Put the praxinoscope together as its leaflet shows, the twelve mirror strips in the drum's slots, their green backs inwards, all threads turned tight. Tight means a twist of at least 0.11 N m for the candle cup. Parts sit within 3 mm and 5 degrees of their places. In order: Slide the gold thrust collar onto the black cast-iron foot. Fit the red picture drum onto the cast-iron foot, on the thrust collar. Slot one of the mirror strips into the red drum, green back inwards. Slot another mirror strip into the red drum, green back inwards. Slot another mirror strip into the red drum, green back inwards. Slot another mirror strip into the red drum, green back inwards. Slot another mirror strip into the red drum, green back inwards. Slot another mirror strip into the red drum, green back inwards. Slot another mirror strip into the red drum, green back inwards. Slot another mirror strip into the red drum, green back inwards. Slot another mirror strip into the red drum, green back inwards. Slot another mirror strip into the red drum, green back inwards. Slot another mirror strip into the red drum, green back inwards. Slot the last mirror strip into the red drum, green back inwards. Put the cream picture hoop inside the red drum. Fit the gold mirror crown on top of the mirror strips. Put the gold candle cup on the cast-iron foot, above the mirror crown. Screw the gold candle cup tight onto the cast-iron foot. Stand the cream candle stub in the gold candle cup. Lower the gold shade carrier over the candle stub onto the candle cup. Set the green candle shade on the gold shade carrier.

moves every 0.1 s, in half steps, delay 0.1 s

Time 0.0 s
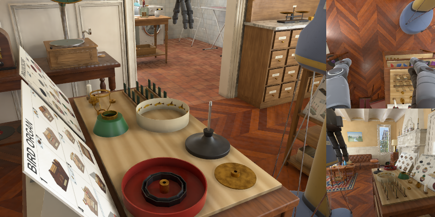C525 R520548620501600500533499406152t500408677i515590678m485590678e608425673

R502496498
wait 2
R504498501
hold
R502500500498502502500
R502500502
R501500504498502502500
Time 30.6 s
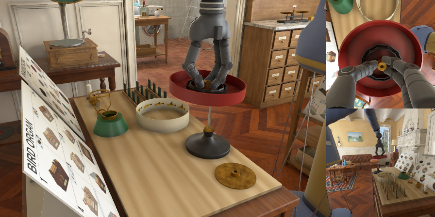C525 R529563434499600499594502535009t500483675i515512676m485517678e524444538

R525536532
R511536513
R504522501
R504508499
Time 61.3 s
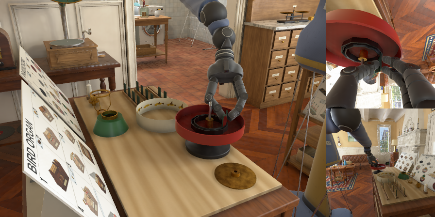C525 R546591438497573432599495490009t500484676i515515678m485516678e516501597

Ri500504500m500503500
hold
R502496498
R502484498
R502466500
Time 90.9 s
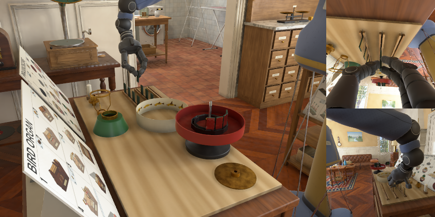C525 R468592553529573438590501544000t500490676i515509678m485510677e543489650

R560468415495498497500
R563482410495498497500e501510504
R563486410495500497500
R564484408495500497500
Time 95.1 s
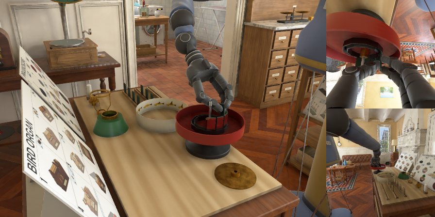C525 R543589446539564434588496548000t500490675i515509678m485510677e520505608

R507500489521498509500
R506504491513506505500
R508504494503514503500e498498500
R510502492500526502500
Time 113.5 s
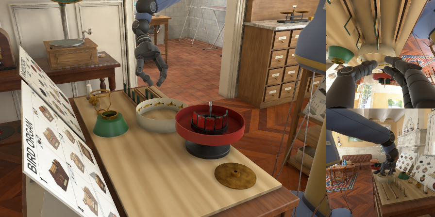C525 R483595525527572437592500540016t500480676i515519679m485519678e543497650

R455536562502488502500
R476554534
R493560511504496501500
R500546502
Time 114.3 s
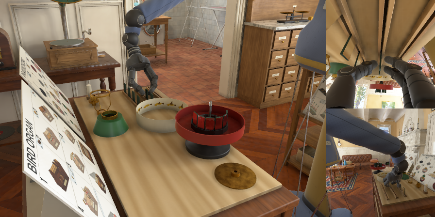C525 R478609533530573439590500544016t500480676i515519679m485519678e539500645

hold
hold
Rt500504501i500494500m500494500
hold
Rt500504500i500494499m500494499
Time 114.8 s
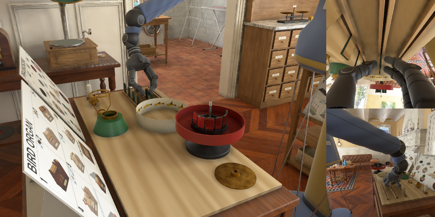C525 R478609532530574439590500544010t500483677i515515679m485516678e539500645

Rt500506500i500493500m500494500
Rt500506500i500494500m500495500
Rt500505500i500495500m500495500
R502490498t500505497i500495497m500496498
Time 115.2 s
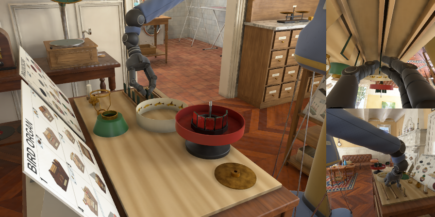C525 R478609532530574439590500544001t500487678i515510679m485511679e539500645

R502476498t500517491i500486493m500487494
R502452498t500527484i500478488m500479489
R505428497t500529482i500476487m500478488
R513414487498500500500t500529484
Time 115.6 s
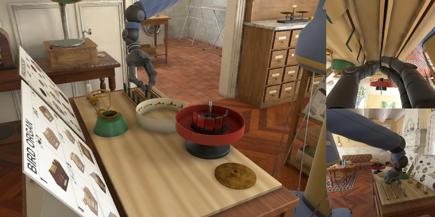C525 R478598532529573439590500544000t500489675i515509678m485509677e540496647

R526408469t500528484i500476488m500478489e509472506
R541424448498500498500e502476502
R553448428497498497500
R564472416495498497500
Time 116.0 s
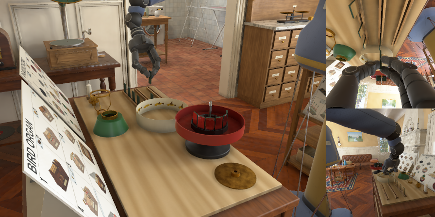C525 R486585522530572438590500544000t500489675i515509678m485509677e542492648

R567486413495500497500
R567488413493500496500
R569490413493498496500e485516484
R569490413495500497500e484512480
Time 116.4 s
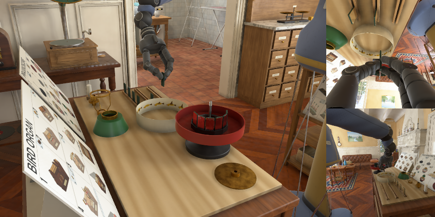C525 R500583503532569436589500545000t500489675i515509678m485509677e540495646

R567488411495500497500e481514475
R567490411493500496500e481520473
R567490411493500496500e478520470
R569490413495500497500
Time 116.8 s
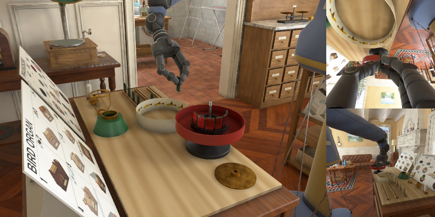C525 R514581484534566433589499545000t500489675i515509678m485509677e535498639

R569488413495500497500
R567492413493500496500
R567490413493500496500e471522455
R569490411495500497500e473516449
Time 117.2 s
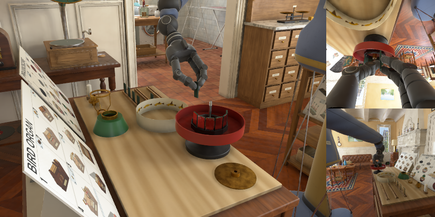C525 R528579466536563431589498545000t500489675i515509678m485509677e529502629

R567490411495500497500e472518444
R561500420495500497500
R549516435495500497500
R534528458
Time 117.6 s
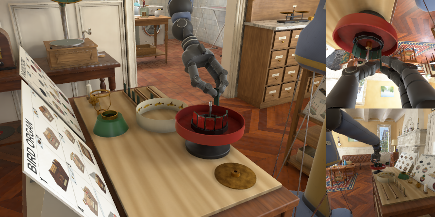C525 R542581448538559429589497546000t500489675i515509678m485509677e523506617

R517534481
R505526497
hold
hold
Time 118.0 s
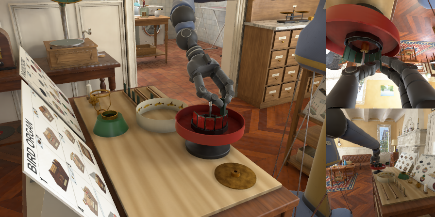C525 R543585447538559429589497546000t500489675i515509678m485509677e523510615

hold
hold
hold
R503504497500504498500
R506510493501508496500
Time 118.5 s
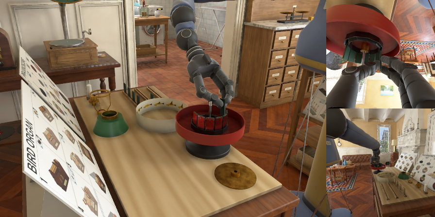C525 R543586446538559429589497545000t500489675i515509678m485509677e523511615

R506512491
R506510493500504500500
R505510495
R502508498
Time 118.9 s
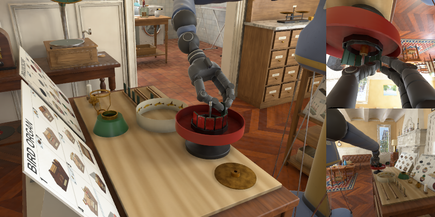C525 R543588445536559427591496542000t500489675i515509678m485509677e523513615

R502504502
R499500504
R500498502502496500500
R500496500506492501500
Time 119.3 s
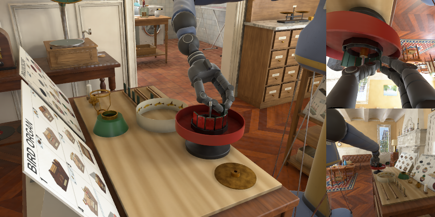C525 R543589446537559428590496543000t500489675i515509678m485509677e523513615

R501496496513490505500
R504498491521492509500e477450450
R507500489522494511500e479450448
R509502490520498511500
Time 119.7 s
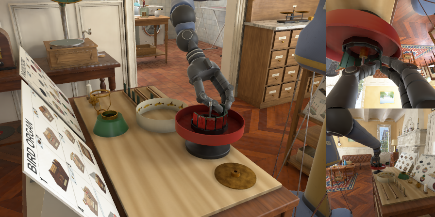C525 R543590445537569438588495547000t500489675i515509678m485509677e519505606

R508504492513506505500
R508502492504514501500t500527485m500477488
R510502492500524500500
R511498488500534502500
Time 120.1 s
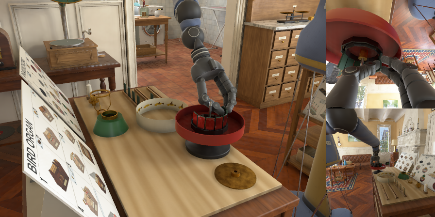C525 R544591443530573438592494538000t500489675i515509678m485509677e518505604

R512496482500540502500
R513498480500542500500e502516502
R510500482500542500500e499512496
R508498483500540502500e498514489
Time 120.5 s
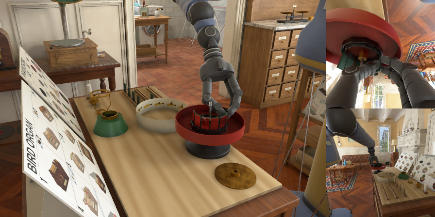C525 R545591440510573432599494508000t500489675i515509678m485509677e518508603

R507496485500532502500e497512485
R507498489500524500500e497508487
Re499506496
R503498497500504502500
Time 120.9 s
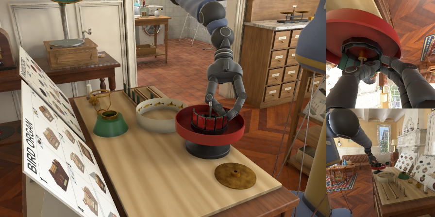C525 R546591438497573432599494490000t500489675i515509678m485509677e517509600

hold
hold
hold
Rt500514494i500487495m500488495
Rt500501500i500499500m500499500
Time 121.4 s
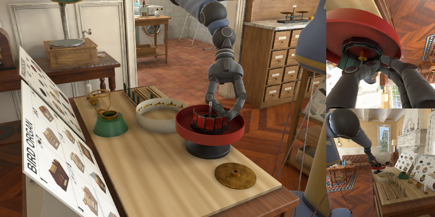C525 R546591437497573432599495490000t500489676i515509678m485509677e517509599

Rt500499500i500501500m500501500
Rt500498499i500502499m500502499
Rt500497499i500503499m500503499
Rt500493500i500508500m500507500
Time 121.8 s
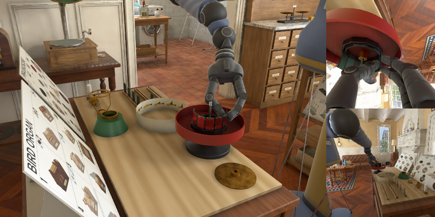C525 R546591437497573432599495490003t500486676i515511678m485512678e517509599

Rt500493500
Rt500496501
hold
Rm500501500
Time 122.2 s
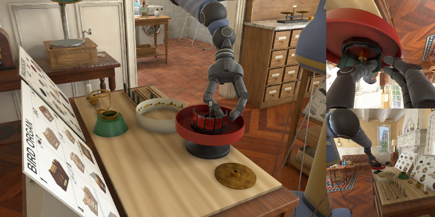C525 R546591437497573431599495490016t500480676i515519678m485518678e517509599

R502490498
R504476499
R502456500
R500434502e500454510
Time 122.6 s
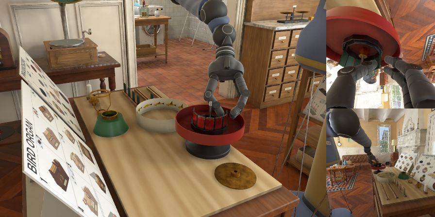C525 R545584438497573431599495490016t500480677i515519678m485519678e517507600

R485432519500496500500e508454537
R466454550500488500500e524468577
R448484574500484500500
R438506582500484502500
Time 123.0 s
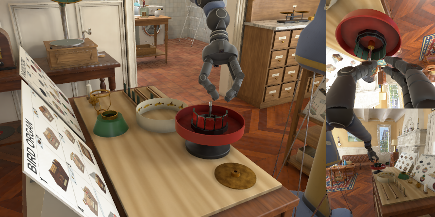C525 R539577447501573431600495497016t500480677i515519678m485519678e521499613

R436520582500484502500
R439524580502484502500e539506581
R439522580502484502500e539498572
R439520580500484502500e540500568
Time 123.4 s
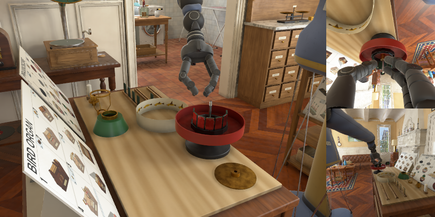C525 R525582465508573432600497509016t500480677i515519678m485519678e530501631

R439520580500484502500
R440522583502484500500
R438520582502484500500
R438522582502484502500e524494532
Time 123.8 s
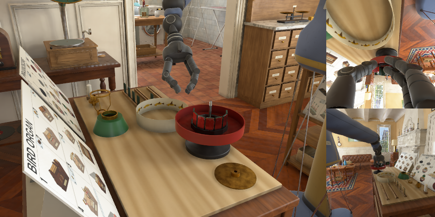C525 R511587484516573433598498521016t500480677i515519678m485519678e537501641

R439520580502484502500e517490522
R439518580502484502500e511490517
R441522579502484502500
R441524581502484502500
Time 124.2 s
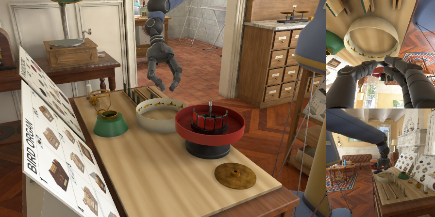C525 R498592501523573435595499533016t500480677i515519678m485519678e540499646

R439522580502484502500
R442524577502484502500
R456538560502488502500
R476556532502494502500e486510482
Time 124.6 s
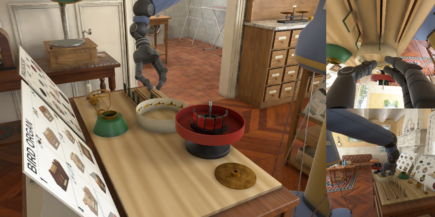C525 R485598518529573438590501543016t500480677i515519678m485519678e539499645

R493560511
R500544500
R502526498502500500500
R502510498
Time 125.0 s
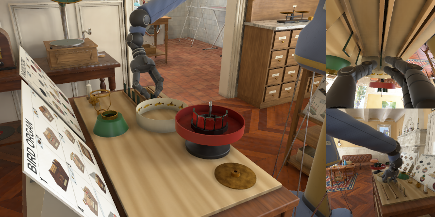C525 R484609519530573439590500544016t500480677i515519678m485519678e537502642

hold
hold
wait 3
Rt500504500i500495500m500496500
Rt500505500
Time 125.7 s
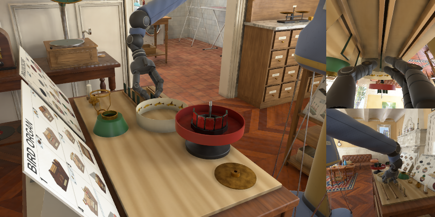C525 R484609519530573439590500544015t500481677i515518678m485518678e537502642

Rt500505500i500495500m500495500
Rt500505500i500494500m500495500
Rt500505500i500494500m500495500
Rt500505500i500494500m500495500
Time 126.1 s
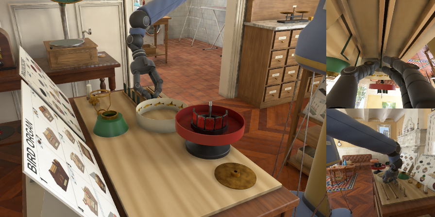C525 R484609519530573439590500544002t500487677i515512679m485512678e537502642

Rt500500499i500499500m500495500
Rt500511495i500491496m500492497
Rt500522488i500482491m500484492
Rt500531482i500475487m500479488
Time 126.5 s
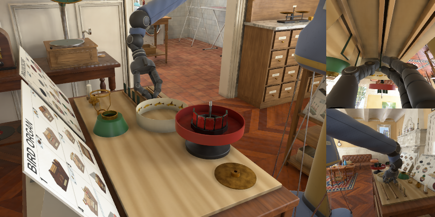C525 R484609519530573439590500544000t500489676i515510678m485510678e537502642

R502494498
R502482498m500479489
R502466498
R508444494t500528484
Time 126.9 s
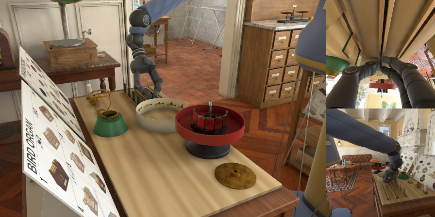C525 R484605519529573439590500544000t500490675i515510678m485509677e538501643

R516428483498500500500
R536432459
R553448436497498497500e493492496
R563462422495498495500e491500486
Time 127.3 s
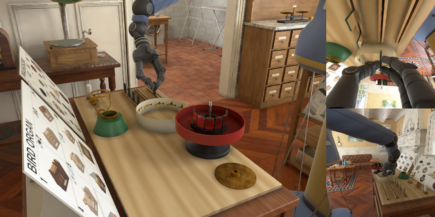C525 R491593511530572438590501544000t500490676i515510678m485509677e539497644

R564468418493500494500e491508488
R566472417495500497500
R568474419495500497500
R568472419493500496500
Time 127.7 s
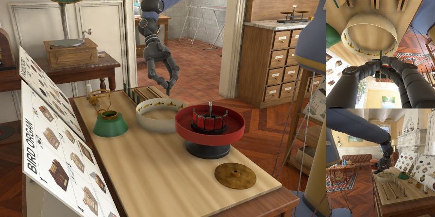C525 R504587494532569436590499544000t500490676i515510678m485509677e536499641

R568472419493500496500
R568472417493500496500e481506473
R568472417493500496500e478508468
R566470417495500497500e479512465
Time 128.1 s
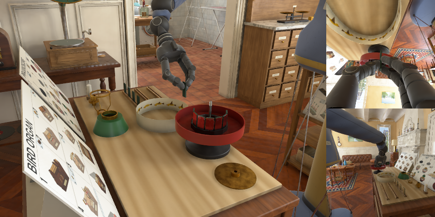C525 R519581476534565433590499544000t500490676i515510678m485509677e532500635

R566474418495500497500e478514462
R568476419493500496500e480518463
R568468419493500496500
R567476421495498497500
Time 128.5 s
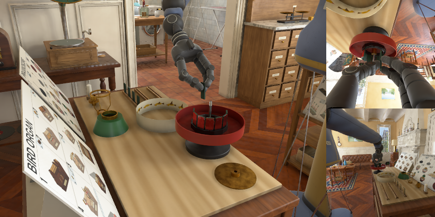C525 R533576458536562430590498545000t500490676i515510678m485509677e527503625

R562490426495500497500
R543518444495500497500
R526546469e493534478
R511550488e498530489
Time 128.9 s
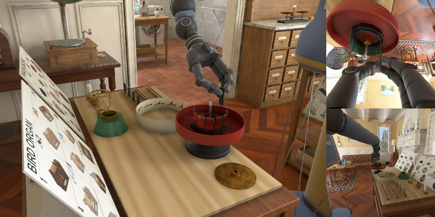C525 R542580446538560429589498545000t500490676i515510678m485509677e523508616

R505536497e502520500
R504518501
R502506500
hold
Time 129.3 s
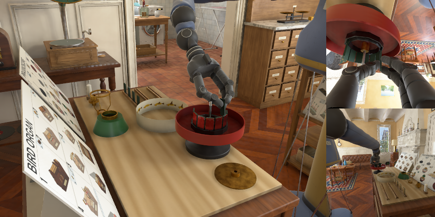C525 R543585446538559429589498545000t500490676i515510678m485509677e523511615

R502498498
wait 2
R505504497500504498500
R507512495500508498500
R507514495500506498500
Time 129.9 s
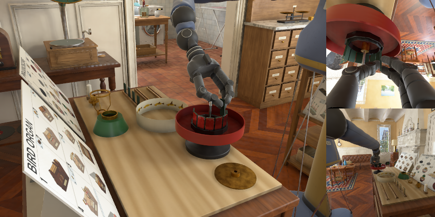C525 R543586446537559428590497543000t500490676i515510678m485509677e523512615

R507510495500504498500
R505508495
R503508497
R502504500
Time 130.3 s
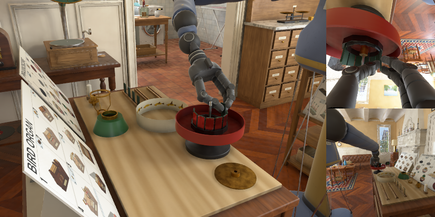C525 R543589445535559427591496541000t500490676i515510678m485509677e523514615

R501500504
R499498504502496502500
R500498502503492503500
R501496494513490505500
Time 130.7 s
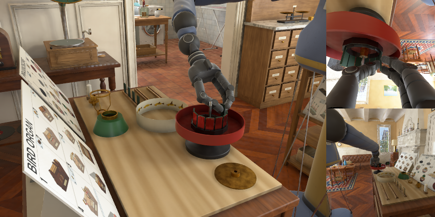C525 R543589446537560429590496543000t500490676i515510678m485509677e523513614

R504496491521492509500
R507498487522494511500i500475487m500478489
R507502489521498509500
R506504491513506505500
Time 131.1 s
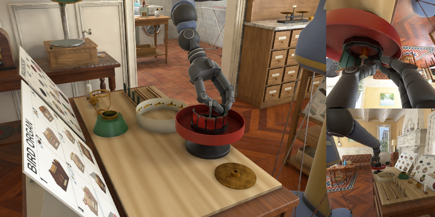C525 R543590445536570438588496547000t500490676i515510678m485509677e518506604

R508504494503514503500
R510500492500524502500e505512513
R511498488500534500500e505512513
R514498483500540500500
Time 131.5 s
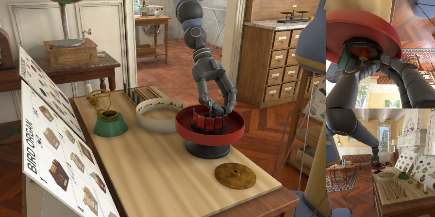C525 R544591443527573437594495534000t500490676i515509678m485509677e519507605

R513498480500542500500
R510498482500542502500
R508498483500538502500
R507498485500532500500
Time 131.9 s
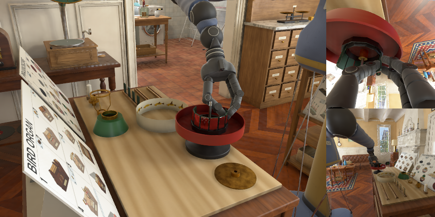C525 R545591439506573432600496504000t500490676i515509678m485509677e518510602

R505498489500524500500e495502487
R504498493
hold
hold
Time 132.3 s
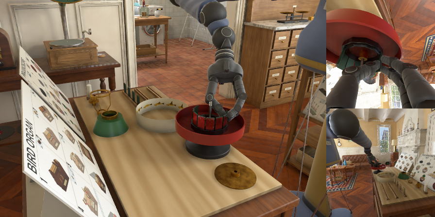C525 R546591438497573432599495490000t500490676i515509678m485509677e517510600

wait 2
Rt500514494i500487494m500488495
Rt500501500i500499500m500499500
Rt500499500i500501500m500501500
Rt500498500i500503500m500502500
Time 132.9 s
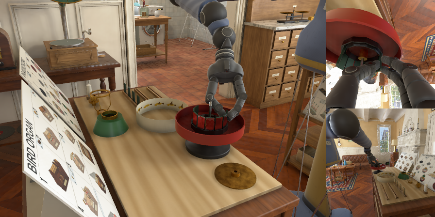C525 R546591437497573432599495491000t500488676i515511679m485511678e517510599

Rt500497499i500503499m500503499
Rt500493499i500508499m500507499
Rt500492500i500507500
Rt500495501m500505501
